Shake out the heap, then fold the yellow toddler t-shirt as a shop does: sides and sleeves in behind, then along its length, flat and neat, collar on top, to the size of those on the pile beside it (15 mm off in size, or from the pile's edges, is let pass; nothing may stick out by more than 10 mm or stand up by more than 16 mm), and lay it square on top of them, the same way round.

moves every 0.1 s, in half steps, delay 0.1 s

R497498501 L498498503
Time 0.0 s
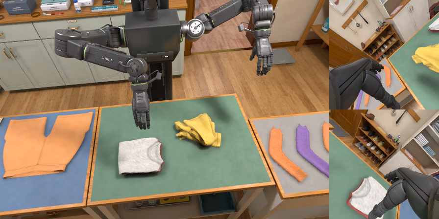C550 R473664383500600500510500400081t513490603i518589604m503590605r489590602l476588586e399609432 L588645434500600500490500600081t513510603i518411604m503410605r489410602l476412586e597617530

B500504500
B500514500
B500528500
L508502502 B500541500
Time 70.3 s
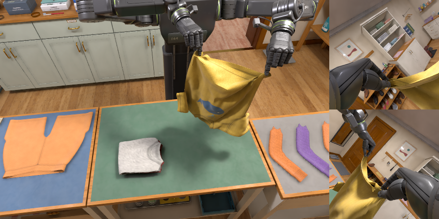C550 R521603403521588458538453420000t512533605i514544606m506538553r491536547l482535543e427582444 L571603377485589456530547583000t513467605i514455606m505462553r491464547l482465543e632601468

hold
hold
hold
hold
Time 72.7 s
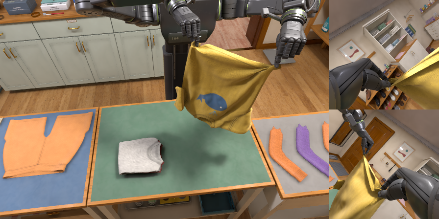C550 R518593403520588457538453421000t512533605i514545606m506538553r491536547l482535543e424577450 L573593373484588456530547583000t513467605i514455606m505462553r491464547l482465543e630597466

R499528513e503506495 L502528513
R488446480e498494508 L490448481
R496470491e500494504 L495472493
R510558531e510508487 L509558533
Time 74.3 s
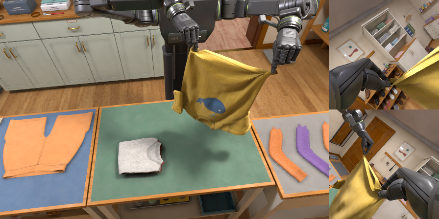C550 R518601405521588458538453420000t512533605i514545606m506538553r491536547l482535543e424578449 L574601375485588456530547583000t513466605i514455606m505462553r491464547l482465543e632600468

hold
hold
hold
hold
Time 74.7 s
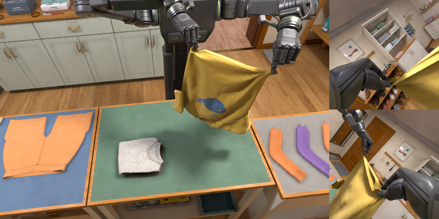C550 R518601405521588458538453420000t512533605i514545606m506538553r491536547l482535543e424578449 L574601375485588456530547583000t513466605i514455606m505462553r491464547l482465543e632600468

hold
hold
hold
hold
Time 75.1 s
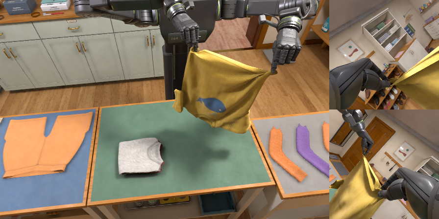C550 R518601405521588458538453420000t512533605i514545606m506538553r491536547l482535543e424578449 L574601375485588456530547583000t513466605i514455606m505462553r491464547l482465543e632600468

hold
hold
hold
hold
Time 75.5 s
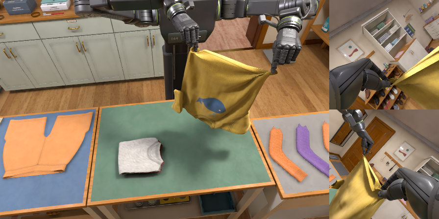C550 R518601405521588458538453420000t512533605i514545606m506538553r491536547l482535543e424578449 L574601375485588456530547583000t513466605i514455606m505462553r491464547l482465543e632600468

hold
hold
hold
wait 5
R482500479503494502500 L497498521504494500500
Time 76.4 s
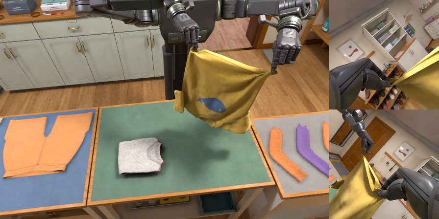C550 R518601405521588458538453420000t512533605i514545606m506538553r491536547l482535543e424578449 L574601375485588456530547583000t513466605i514455606m505462553r491464547l482465543e632600468

R468500455509488505500 L495500538508488498500
R459500438512484507500 L491500552512484495500
R457500437512482507500 L487500557514482496500
R463502438512480507500 L485500560515482497500
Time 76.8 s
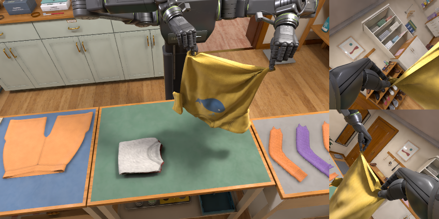C550 R514601399520591463544457421000t512533605i514544606m506538553r491536547l482535543e421582449 L573601380488590458525543586000t513466605i514455606m505462553r491464547l482465543e633599470

R468500439511480509500 L481502563515480497500
R474502440511478509500 L473502565518480496500e489466503
R477502439511478509500e515512481 L464502565518478496500e482448504
R481502444511476509500 L455502564517478498500e475436504
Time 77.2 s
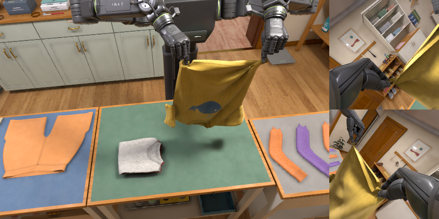C550 R508602388520594472555466424000t512533605i514545606m506538553r491536547l482535543e420586448 L570602391494594465515535592000t513466605i514455606m505462553r491464547l482465543e633596472

R485502448511478509500 L451502564517478498500e468428505
R490502453510478510500 L448502560516478500500e462424506
R494504458509480509500 L448502556516478500500e455420507
R498504462508480511500 L446504552514478499500e448418508
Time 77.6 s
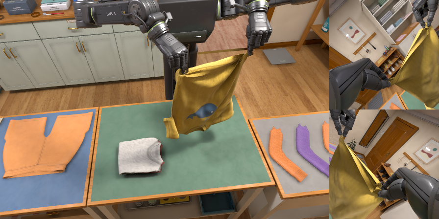C550 R506603378518597483567475430000t512533605i514545606m506538553r491536547l482535543e424588443 L562603402499597474503526597000t513466605i514455606m505462553r491464547l482465543e628584473

R499504465508482511500 L442504550514480499500e440418510
R500504470508482511500 L439504548513480501500e431418512
R501504473507482508500 L438502546513480501500e424420517
R504502477505484507500 L436502545512480502500e418422521
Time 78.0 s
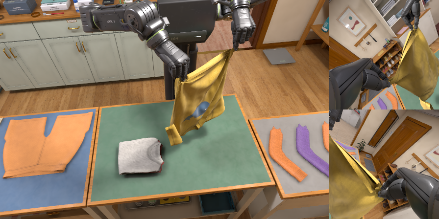C550 R505604371513599490577484438000t512533605i514545606m506538553r491536547l482535543e431589438 L552604410502598482490518598000t513467605i514455606m505462553r491464547l482465543e618569475

R507504479505484507500 L435502542511482501500e414426523
R511504481504484509500 L435502539511482501500e409432527
R513504484502484508500 L434504536510482503500e407440528
R516504488502486508500 L433504534510482503500e411454517
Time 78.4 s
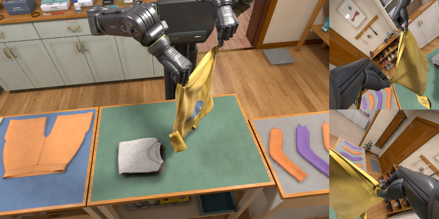C550 R506604367509599495583490446000t512533605i514545606m506538553r491536547l482535543e438589434 L541604417503599489478511597000t513467605i514455606m505462553r491464547l482465543e603556479

R517504494503486506500 L431504530508482502500e417470502
R520504497503484506500 L431504526508484502500e422482488
R521506500503484506500 L430504523505484503500
R523504504502484505500 L429504520505484503500
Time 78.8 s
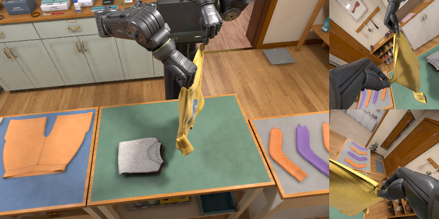C550 R509606365505600498588494454000t512533605i514545606m506538553r491536547l482535543e446590432 L529605422502600495467506594000t513467605i514455606m505462553r491464547l482465543e588549481

R525504505502486505500 L428506517505484503500
R528504507502486505500e542492494 L425506515505484503500e410494500
R528506504502486505500e544490495 L430506511505484503500e411494508
R520502504500490504500 L452504508e436496508
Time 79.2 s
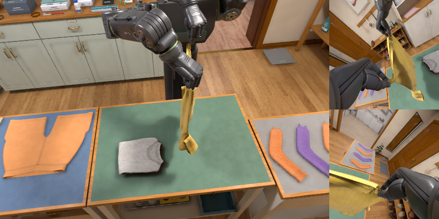C550 R513607365502600500593498462000t512533605i514545606m506538553r491536547l482535543e452589430 L516607425501600498458502591000t512467605i514455606m505462553r491464547l482465543e574548479

hold
L495500504
hold
hold
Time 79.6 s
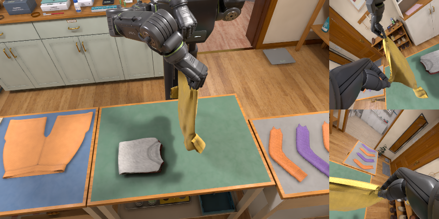C550 R515607366500600500594500466000t512533605i514545606m506538553r491536547l482535543e456588430 L509607426501600500454500589000t512467605i514455606m505462553r491464547l482465543e566547480

hold
hold
L503498504
R503500504
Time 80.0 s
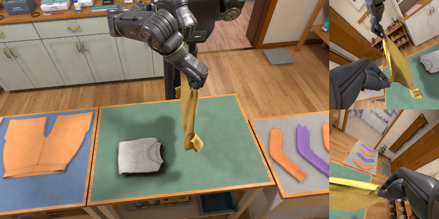C550 R515607365500600500594500466000t512533605i514545606m506538553r491536547l482535543e456588430 L509607426500600500454500589000t512467605i514455606m505462553r491464547l482465543e566547480

hold
L503498504
R503498504
hold
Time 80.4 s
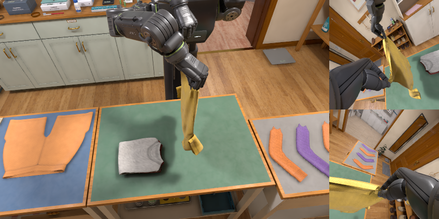C550 R515607366500600500594500466000t512533605i514545606m506538553r491536547l482535543e456588430 L510607426500600500454500589000t512467605i514455606m505462553r491464547l482465543e566547481

hold
hold
hold
hold
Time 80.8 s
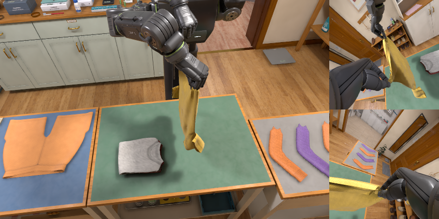C550 R516607366500600500594500466000t512533605i514545606m506538553r491536547l482535543e456588430 L510607426500600500454500589000t512467605i514455606m505462553r491464547l482465543e566547481

hold
hold
hold
hold
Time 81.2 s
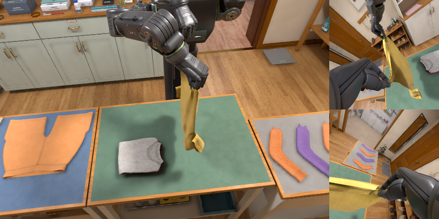C550 R516607366500600500594500466000t512533605i514545606m506538553r491536547l482535543e456588430 L510607426500600500454500589000t512467605i514455606m505462553r491464547l482465543e566547481

hold
hold
hold
hold
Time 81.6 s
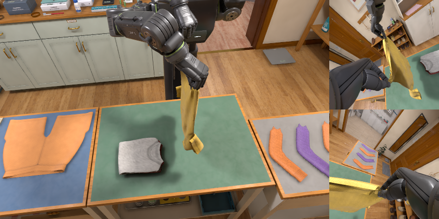C550 R516607366500600500594500466000t512533605i514545606m506538553r491536547l482535543e456588430 L510607426500600500454500589000t512467605i514455606m505462553r491464547l482465543e566547481

hold
hold
hold
hold
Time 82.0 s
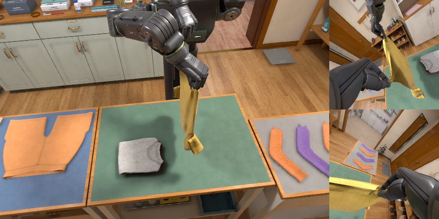C550 R516607366500600500594500466000t512533605i514545606m506538553r491536547l482535543e456588430 L510607426500600500454500589000t512467605i514455606m505462553r491464547l482465543e566547481

hold
hold
hold
hold
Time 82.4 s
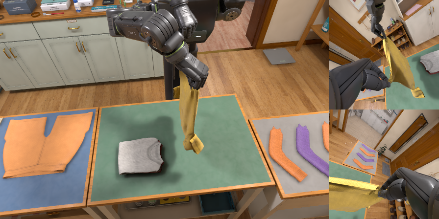C550 R516607366500600500594500466000t512533605i514545606m506538553r491536547l482535543e456588430 L510607426500600500454500589000t512467605i514455606m505462553r491464547l482465543e566547481

hold
hold
hold
hold
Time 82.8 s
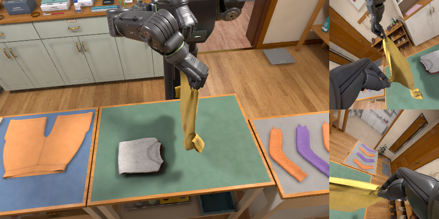C550 R516607366500600500594500466000t512533605i514545606m506538553r491536547l482535543e456588430 L510607426500600500454500589000t512467605i514455606m505462553r491464547l482465543e566547481

hold
R498500503 L499500502
R487512502 L488508500
R474526502e473506503 L475516500e480514475
R464538498e464510503 L465524497e478522461
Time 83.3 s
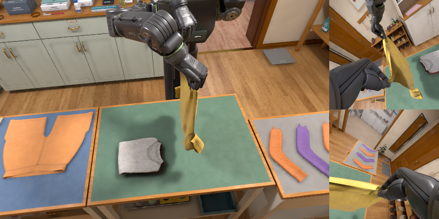C550 R515608366500600500594500466000t512533605i514545606m506538553r491536547l482535543e455589430 L509608426500600500454500589000t512467605i514455606m505462553r491464547l482465543e565547480

R463542497e464514503 L463528496500502500500e481526453
R465544497e468520500 L467530493e482526454
R471544498 L472532496501504503500e483524461
R475544500 L477534496e484524466
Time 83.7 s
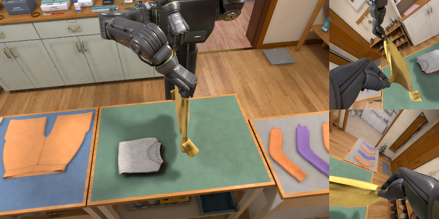C550 R508616364500600500594500466000t512533605i514545606m506538553r491536547l482535543e448591431 L502613424501600500455500589000t512467605i514455606m505462553r491464547l482465543e562551473

R478544499 L481534496e485524469
R480546498 L484536496500502500500e486524467
R482550495 L486538492e486524467
R485552494 L489540491e489526466
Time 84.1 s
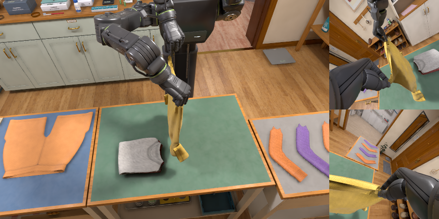C550 R504624364500600500594500466000t512533605i514545606m506538553r491536547l482535543e443595431 L498619423500600500456500590000t512467605i514455606m505462553r491464547l482465543e559555468

R491550495 L494542494e492526468
R501548498 L504542497499498502500e498524471
R512546502 L514542503499494502500e504518477
R523544504 L527542506500492500500e513518477
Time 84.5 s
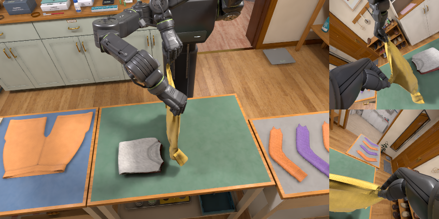C550 R502633362500600500594500466000t512533605i514545606m506538553r491536547l482535543e441599430 L497627421500600500456500590000t513467605i514455606m505462553r491464547l482465543e557559463

R531540506 L537542507500492500500e520518477
R536538506 L542542507500492500500e523514479
R539536508 L542540507500492500500e523514479
R538534510 L542536507500492500500e524514481
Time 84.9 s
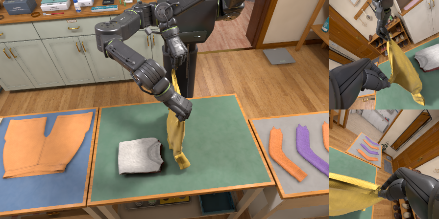C550 R507641363500600500594500466000t512533605i514545606m506538553r491536547l482535543e442602429 L503635422500600500451500587000t512467605i514455606m505462553r491464547l482465543e560562459

R538532510 L543534510500492500500e523514483
R540532511 L544534511500492500500e525514484
R542530512 L544534511500492500500
R542530512 L544534511501490498500e514500499
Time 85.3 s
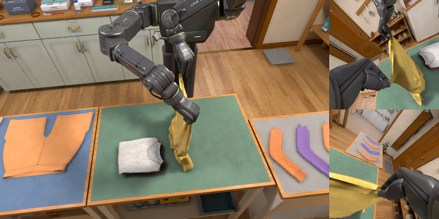C550 R514647364500600500594500466000t512533605i514545606m506538553r491536547l482535543e445604428 L510641423499600500447500585000t512467605i514455606m505462553r491464547l482465543e565563457

R540530511 L543534510501490498500e504490509
R540532511 L542534512500492500500e503488511
R538532510 L542534512500492500500e501490510
R538532510 L542534512500492500500e504496505
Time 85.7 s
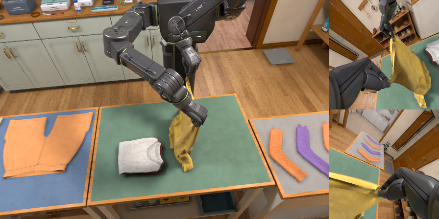C550 R521653366500600500594500466000t512533605i514545606m506538553r491536547l482535543e448606427 L518647425500600500443500582000t512467605i514455606m505462553r491464547l482465543e567562457

R538532510 L542534512500492500500e504500500
R538532510 L542534512500492500500e501498503
R535530511 L540532511500492500500e502498501
R524520506 L527522508
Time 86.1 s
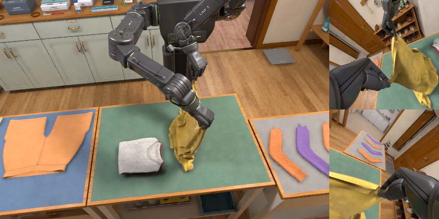C550 R527659367500600500594500466000t512533605i514545606m506538553r491536547l482535543e452608425 L525654426499600500439500579000t512467605i514455606m505462553r491464547l482465543e567561458

R512510507
hold
hold
R499498502
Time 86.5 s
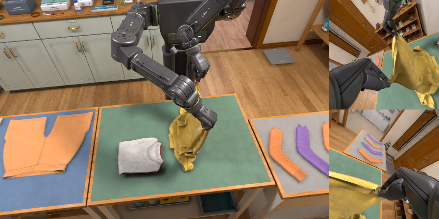C550 R530661367500600500594500466000t512533605i514545606m506538553r491536547l482535543e454610425 L527656427499600500437500578000t512467605i514455606m505462553r491464547l482465543e567561458

hold
hold
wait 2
R512512502 L515514502500498500500
R525526500500502500500 L527528501501496498500
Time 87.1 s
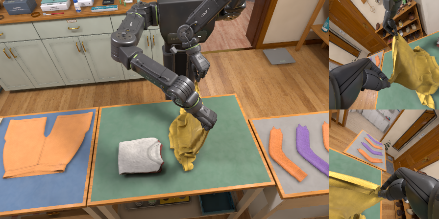C550 R529661367500600500594500466000t512533605i514545606m506538553r491536547l482535543e454610425 L527656427500600500437500578000t512467605i514455606m505462553r491464547l482465543e567561458

R535536499 L537538500
R538538498500504500500 L539540499500496500500
R537538500500504500500 L540540502500496500500e518526476
R536536502500504500500 L537540503500496500500e528534470
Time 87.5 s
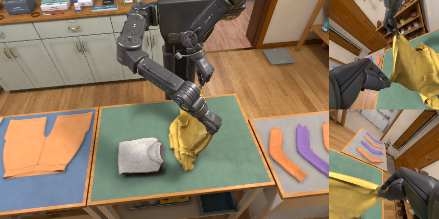C550 R535667367500600501594500465000t512533605i514545606m506538553r491536547l482535543e459613424 L533662426500600500436500577000t512467605i514455606m505462553r491464547l482465543e569564456

R536536502498504499500 L537540503500496500500e526536469
R532536500498504499500 L537538500498496499500
R522524501 L527526501
hold
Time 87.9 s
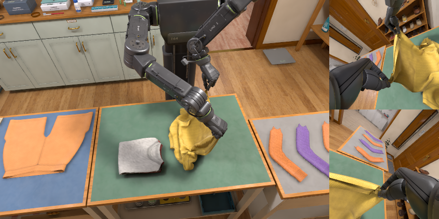C550 R541674366500600500593500463000t512533605i514545606m506538553r491536547l482535543e465617424 L540670426500600500434500575000t512467605i514455606m505462553r491464547l482465543e573569451

R503500504
hold
hold
hold
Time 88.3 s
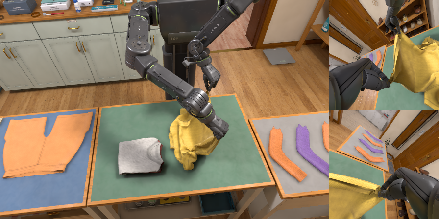C550 R542675366500600500593500462000t512533605i514545606m506538553r491536547l482535543e467618424 L541670426500600500434500575000t512467605i514455606m505462553r491464547l482465543e573569451

hold
R499498502 L500500500
R499498502
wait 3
B500505500
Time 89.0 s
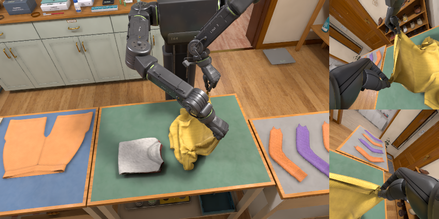C550 R542675366500600500593500462000t512533605i514545606m506538553r491536547l482535543e467618424 L541671426500600500434500575000t512467605i514455606m505462553r491464547l482465543e573570451

B500517500
B500533500
B500545500
L514500503 B500549500
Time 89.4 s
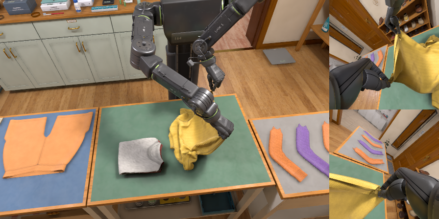C550 R550675367501600500593499462000t512533605i514545606m506538553r491536547l482535543e474618424 L548670427501600500434501575000t512467605i514455606m505462553r491464547l482465543e580570451

B500546500
B500536500
L487498502501500498500 B500520500
L486498501
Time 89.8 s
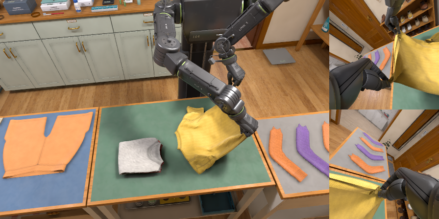C550 R570675369500600500593500463000t512533605i514545606m506538553r491536547l482535543e492618426 L569671429500600500434500575000t512467605i514455606m505462553r491464547l482465543e598570453

hold
hold
hold
hold
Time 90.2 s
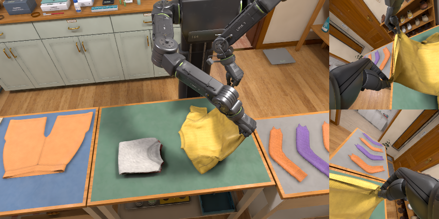C550 R568675369501600500593499462000t512533605i514545606m506538553r491536547l482535543e493618426 L566671429501600500434500575000t512467605i514455606m505462553r491464547l482465543e600570453

hold
hold
hold
hold
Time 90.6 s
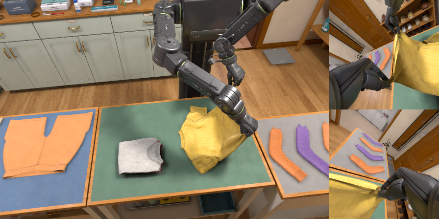C550 R569675369500600500593500463000t512533605i514545606m506538553r491536547l482535543e493618426 L568671429500600500434500575000t512467605i514455606m505462553r491464547l482465543e600570453

R501506503e504510500 L501506503e501508498
R501518503e504524500 L501520503e501522498
R501538503e504542500 L501538503e501540498
R499554502e504556500 L499554502e500554496
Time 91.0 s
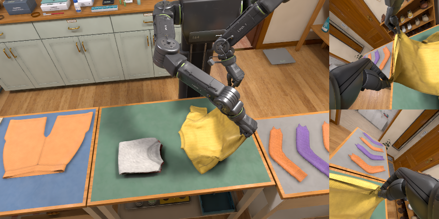C550 R569677369500600500593500462000t512533605i514545606m506538553r491536547l482535543e494619426 L567673429500600500434500575000t512467605i514455606m505462553r491464547l482465543e600571453

R499562502e504562500 L499562502e498562495
R500562504e504564500 L501562503e498562495
R500556504e504560500 L501556503e499558497
R500552504e504558500 L501552503e501554498
